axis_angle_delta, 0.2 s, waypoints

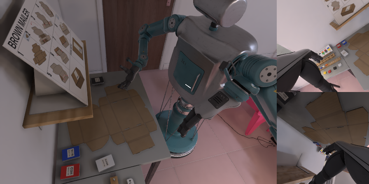R 479 -167 176, 83 26 49, 30 52 -80, 96, tips 15 -12 123, 21 106 124, 4 106 125. L 454 338 395, 0 0 -100, -100 0 0, 96, tips 15 12 123, 21 -106 124, 4 -106 125. Base. Camera 776 473 822, -38 -56 -73, -87 48 9

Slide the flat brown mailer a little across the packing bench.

right position: 0.1 0.1 -0.1; rotation: 0.48 0.81 -0.33 1.4; thumb: 0.0 0.0 0.0
left position: 0.0 -0.4 -0.4; rotation: 0.57 -0.79 0.20 0.2; thumb: 0.0 -0.3 0.1; index: 0.0 0.3 0.1; middle: 0.0 0.3 0.0
base: 0.0 -0.1 0.0
